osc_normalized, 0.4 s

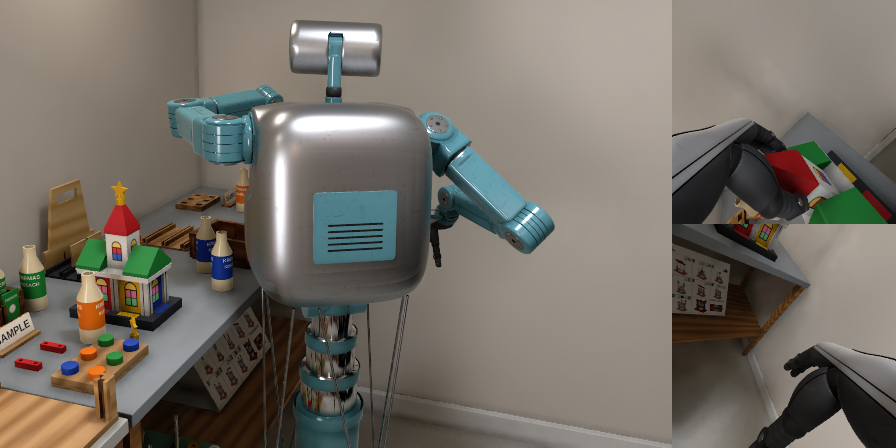R 249 -350 0, -9 0 -100, 100 0 -9, 96, tips 15 -12 123, 21 106 124, 4 106 125. L 592 4 211, 1 -1 -100, -85 52 -1, 49, tips 14 -12 124, 21 -76 126, 4 -76 125. Base. Camera -1379 386 664, 92 -26 -31, -26 -97 4

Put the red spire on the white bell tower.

[0.000, 0.000, 0.000, 0.000, 0.000, 0.000, -1.00, 0.000, 0.000, 0.000, 0.000, 0.000, 0.000, 0.000, 0.000, 0.000, 0.001, 0.000, -0.045, 0.000, 0.000, 0.000, 0.27, 0.012, 0.000, 0.000, 0.000, 0.000, 0.000, 0.000, 0.000, 0.000, 0.000, 0.000, 0.000]
